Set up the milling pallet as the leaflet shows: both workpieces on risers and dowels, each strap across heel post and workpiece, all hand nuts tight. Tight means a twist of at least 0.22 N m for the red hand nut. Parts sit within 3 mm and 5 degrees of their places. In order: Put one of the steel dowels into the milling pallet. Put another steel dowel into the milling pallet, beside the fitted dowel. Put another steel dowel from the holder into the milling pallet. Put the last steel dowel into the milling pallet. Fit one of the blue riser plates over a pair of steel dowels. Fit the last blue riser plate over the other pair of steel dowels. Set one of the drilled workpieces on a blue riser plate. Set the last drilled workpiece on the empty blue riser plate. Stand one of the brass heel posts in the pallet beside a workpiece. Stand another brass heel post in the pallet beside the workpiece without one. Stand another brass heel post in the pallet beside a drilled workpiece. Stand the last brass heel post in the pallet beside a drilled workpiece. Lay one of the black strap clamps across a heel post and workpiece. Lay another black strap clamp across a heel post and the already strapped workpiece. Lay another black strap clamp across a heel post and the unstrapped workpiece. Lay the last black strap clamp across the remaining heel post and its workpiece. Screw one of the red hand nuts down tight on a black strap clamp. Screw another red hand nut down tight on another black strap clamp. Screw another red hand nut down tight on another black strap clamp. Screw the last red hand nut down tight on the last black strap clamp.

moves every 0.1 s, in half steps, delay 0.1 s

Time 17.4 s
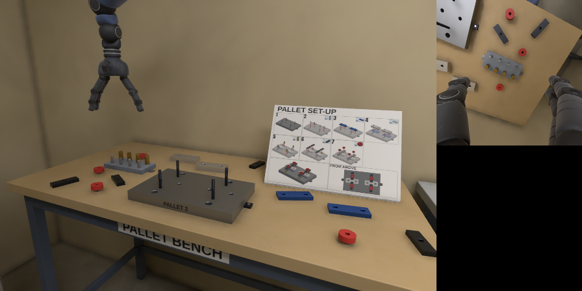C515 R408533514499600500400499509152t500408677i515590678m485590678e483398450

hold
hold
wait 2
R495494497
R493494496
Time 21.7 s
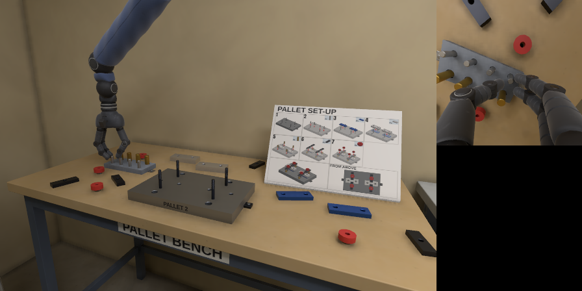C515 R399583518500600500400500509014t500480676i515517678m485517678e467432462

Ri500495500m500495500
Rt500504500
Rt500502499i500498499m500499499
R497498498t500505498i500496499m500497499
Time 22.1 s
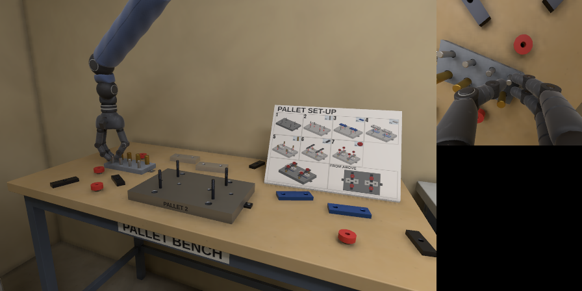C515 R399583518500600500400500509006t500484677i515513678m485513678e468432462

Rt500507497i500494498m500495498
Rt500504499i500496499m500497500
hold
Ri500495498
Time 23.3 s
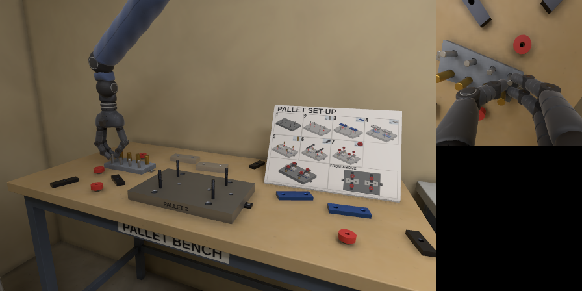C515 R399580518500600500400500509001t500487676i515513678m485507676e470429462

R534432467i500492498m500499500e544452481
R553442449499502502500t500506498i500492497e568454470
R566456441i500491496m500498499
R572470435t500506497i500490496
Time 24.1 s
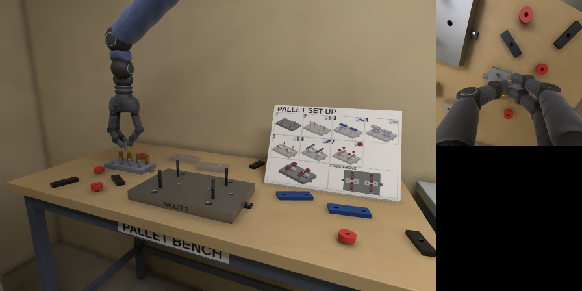C515 R424564496498600499401498511000t500488676i515513678m485505675e502415445

R573498431498502503500e599534438
R574498432
R574500432
R570504431499502502500
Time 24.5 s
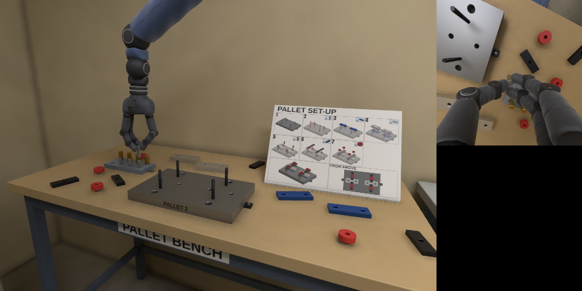C515 R440564481496600499401496512000t500488676i515513678m485504675e522419432

R568512434498502503500e583542426
R565520438e578552427
R552532451497502501500e555544446
R532536466497502501500t500506498i500489496e536544464
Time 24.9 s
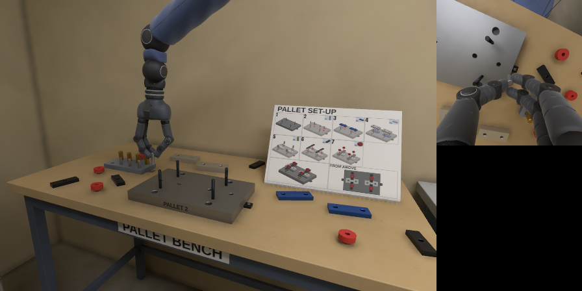C515 R455569467494600498401494514000t500488676i515513678m485504675e537427417

R514530486e520546480
R504520493e513540487
R498508496500500500500e507520493
R498502496
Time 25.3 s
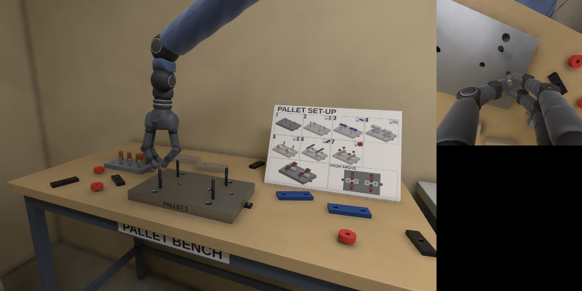C515 R458574465494600496401494514000t500487676i515513678m485504675e540434414

hold
hold
hold
R498502499
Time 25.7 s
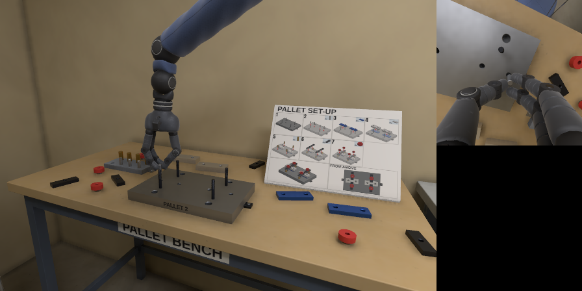C515 R458574465493600497401494514000t500487676i515513678m485504675e540434414

R498506499
R498508499
R498508499501500498500
R498508499
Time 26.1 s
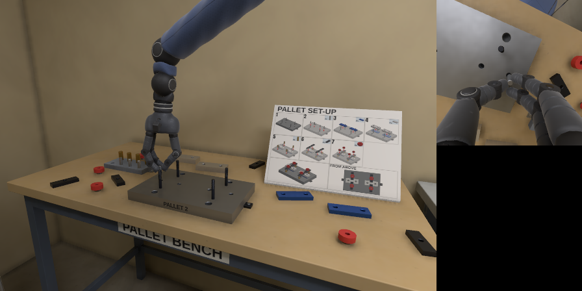C515 R458576465494600497401494514000t500487676i515513678m485504675e540435415

R498508499
R498508499
R498510499
R497510498
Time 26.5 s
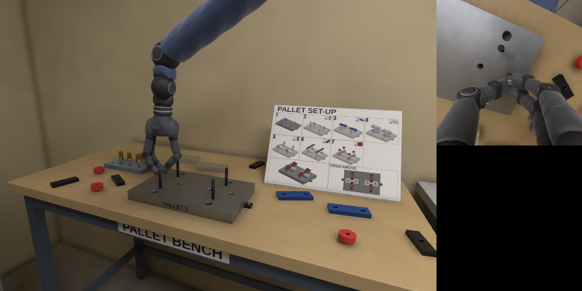C515 R458579465494600497401494514000t500487676i515512678m485504675e539437415

R497508498
R497508498
R497508498
R497510498t500505498i500488495
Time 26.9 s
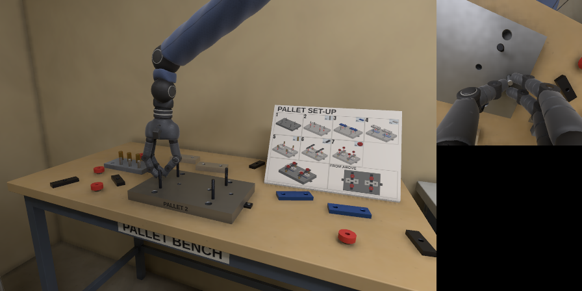C515 R458581465494600497401495514000t500487676i515512678m485504675e539439416

R498508499
R498496499
hold
hold
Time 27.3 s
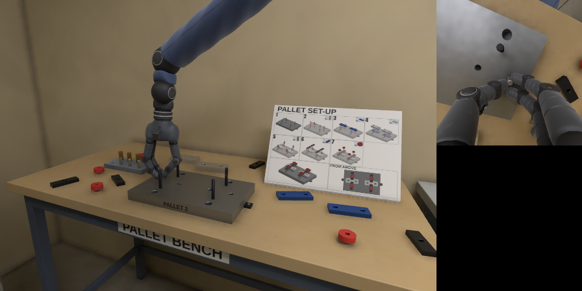C515 R458582465494600497401494514000t500487676i515512678m485504675e539439416

hold
hold
hold
R497498498i500490496
Rt500502499i500495498
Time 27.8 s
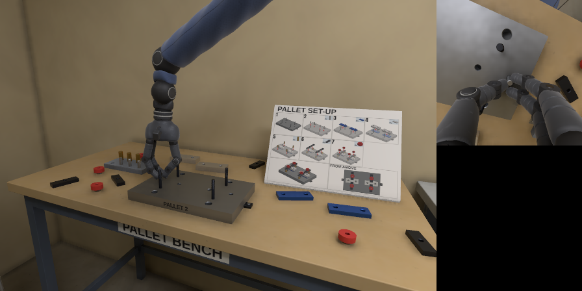C515 R458582465494600497401494514000t500487676i515512678m485504675e539439416

Rt500499500i500501500
R498494499t500498500i500502500m500502500
R498486499t500497500i500503500m500504500
R497472501t500496500i500503500m500505501
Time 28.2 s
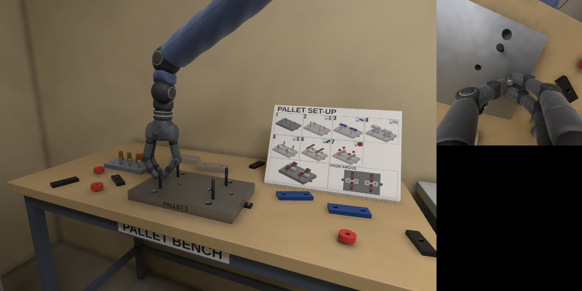C515 R458581465494600497401494514003t500484676i515514678m485506675e539439416

R493452503t500492500i500508500m500512502
R484438509t500494500i500506500m500512502
R466442530499500497500m500510502e477468528
R445452550m500506501e452472554
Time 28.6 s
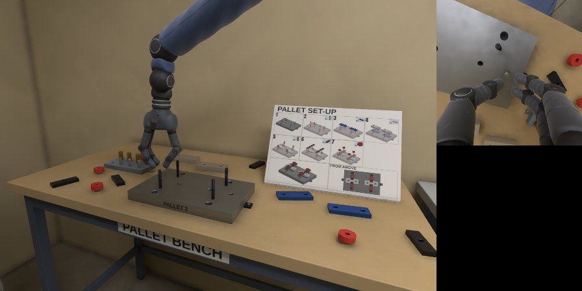C515 R455570468494600498401495514019t500478676i515521678m485518677e538433417

R428468565499498497500e439486567
R426482568502498497500e433494568
R427492567m500501500e430500566
R429492568502498497500e429500563
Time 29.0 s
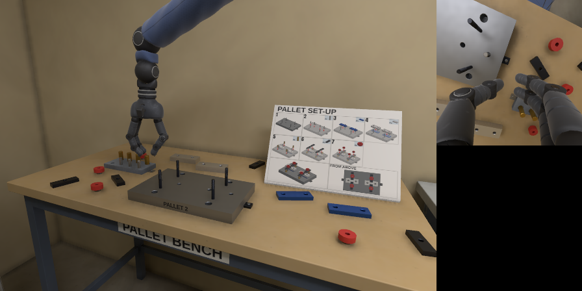C515 R438566484496600498401497513021t500477676i515521678m485521678e523430432

R429492568e426502561
R426492568
R424496567502498497500
R427498567
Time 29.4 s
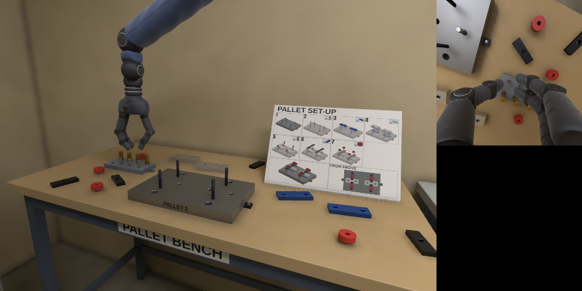C515 R423565499498600498401499511021t500477676i515521678m485521678e506431445

R428504565e420510548
R433512561504500498500
R446522548
R462530532504498498500
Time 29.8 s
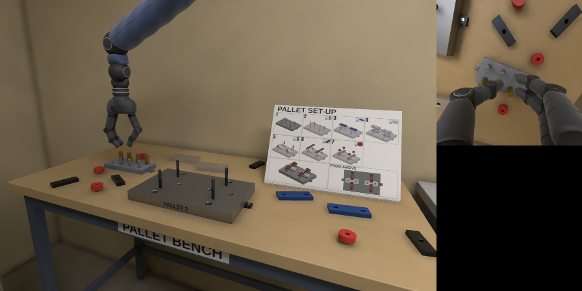C515 R411569512500600499401500511021t500477676i515521678m485521678e490433454

R480528516
R491520506
R497510501
hold
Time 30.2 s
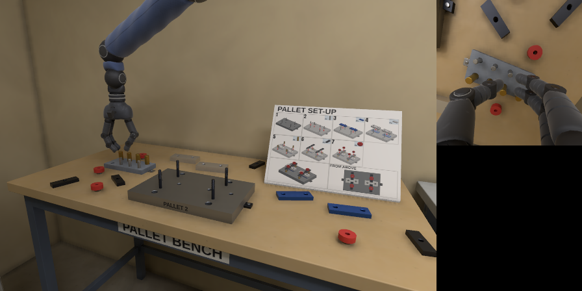C515 R409574513500600500401500510021t500477676i515521678m485521678e486437456

hold
R495512497
R496530495
R498542496
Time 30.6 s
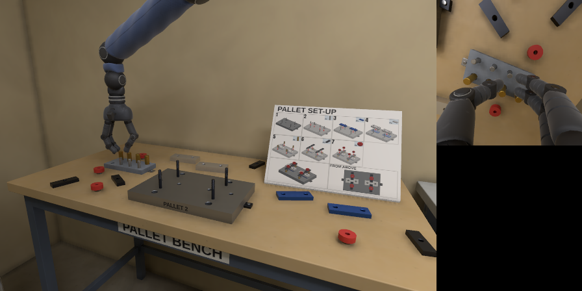C515 R409577513500600500401500510021t500477676i515521678m485521678e485439456

R498540499t500503500i500495499m500497500e489530505
R498528496t500504500m500496500e489518505
R498514496t500504500i500495500m500496500
Rt500504500i500496500m500496500
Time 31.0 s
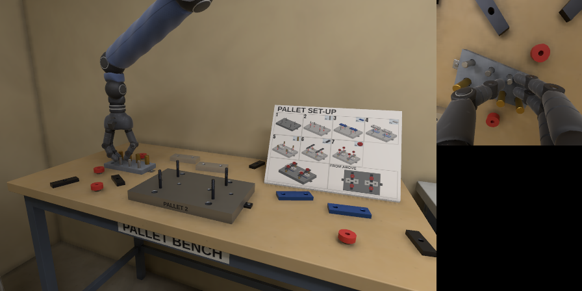C515 R409584513500600500401500510013t500481676i515516678m485518678e484443457

R499500497t500504500i500496500m500496500
Rt500504500i500496500m500496500
Rt500504500i500495500m500496500
R498498499t500504500i500500501m500496500
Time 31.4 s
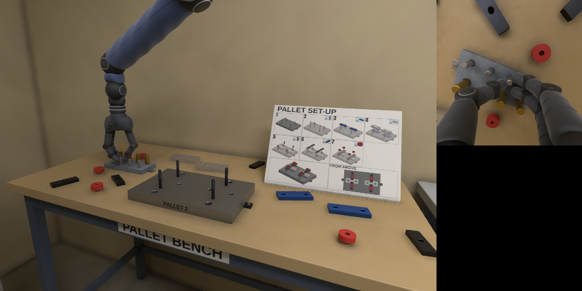C515 R409584513500600500401500510006t500485676i515513678m485514678e484443457

Rt500499500i500501500m500496500
Rm500495500
Rm500495500
Rt500504499i500496499m500500499
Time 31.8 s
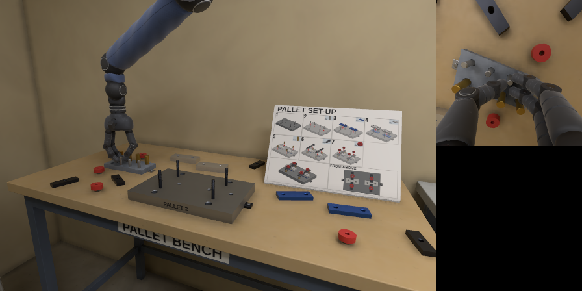C515 R409584513500600500401500510004t500484676i515514678m485508678e484443457

Rt500507498i500494498m500499499
Rt500505498i500495498m500501499
Rt500503499
hold
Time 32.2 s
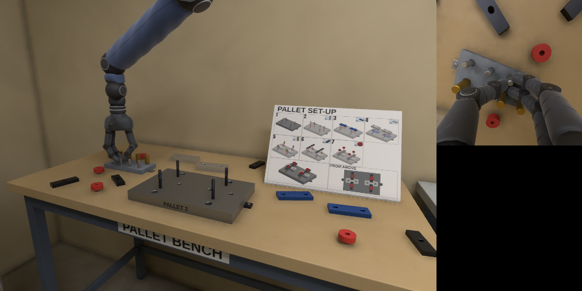C515 R409584513500600500401500510001t500487676i515513678m485508677e484443457

hold
Rt500503499i500495498
hold
Rt500504499m500499500
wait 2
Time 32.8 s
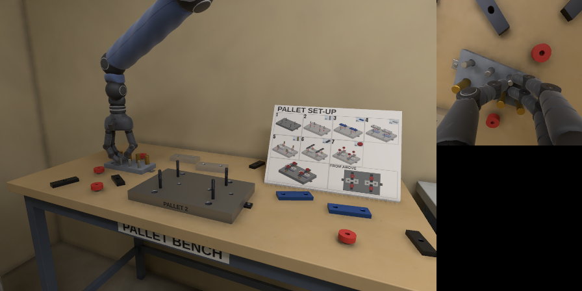C515 R409584513500600500401500510001t500487676i515513678m485508677e484443457

R497484498i500494498
R499470497t500504498m500499500
R506450492i500493498
R517436482
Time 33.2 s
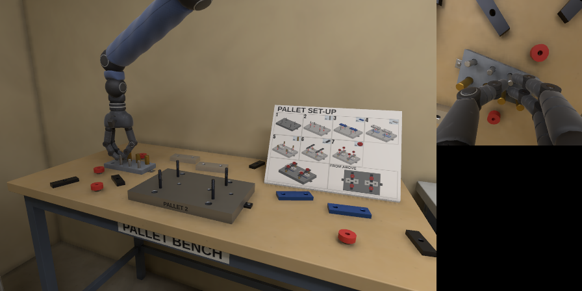C515 R410577512500600500401500510000t500488676i515514678m485507677e486440456

R538432465499502502500
R561442444t500505498i500492497m500499499e577460460
R576456433t500506498m500498499e585466451
R581470429496502502500t500507498i500491497e590480444
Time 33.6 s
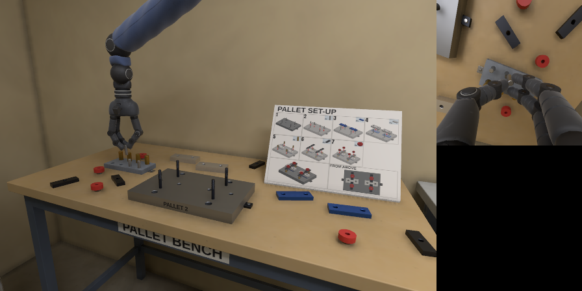C515 R421566503499600501401499511000t500488676i515513678m485506676e502431448

R582482427e590492440
R584488428498502503500i500490496m500498499e589494434
R583492426i500489496
R583494426497502501500
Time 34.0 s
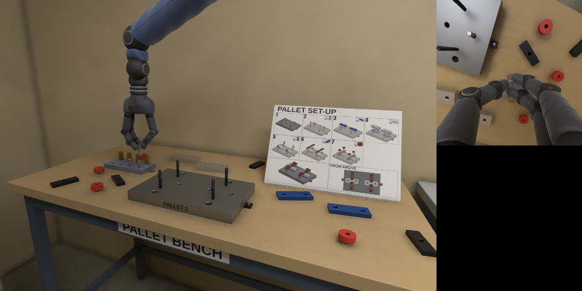C515 R439564487497600500401497513000t500489676i515514679m485505675e521429433

R583494426496502502500
R582496427e582500416
R583500426499502502500e577498412
R582504427499502502500e570502412
